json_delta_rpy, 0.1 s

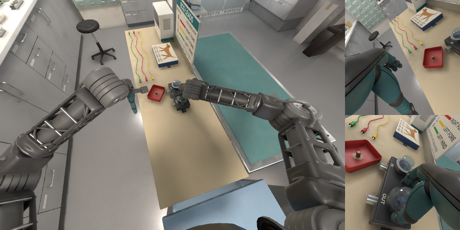R 595 -189 62, 0 2 -100, 97 -22 0, 51, tips 15 13 124, 25 79 125, 6 79 125, -10 43 56. L 548 62 213, 0 0 -100, -100 0 0, 96, tips 15 12 123, 21 -106 124, 4 -106 125, -13 -107 122. Camera 221 -18 623, 44 -13 -89, -29 -96 0

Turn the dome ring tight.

{"right": {"position": {"x": 0.3, "y": 0.7, "z": 0.1}, "rotation": {"roll": 0.2, "pitch": -0.1, "yaw": -12.3}, "grip": 0.38, "thumb": {"thumb_x": -0.5, "thumb_y": -5.1, "thumb_z": 1.0}, "index": {"index_x": 0.7, "index_y": 3.0, "index_z": 0.0}, "middle": {"middle_x": -0.7, "middle_y": 2.8, "middle_z": 0.0}}}
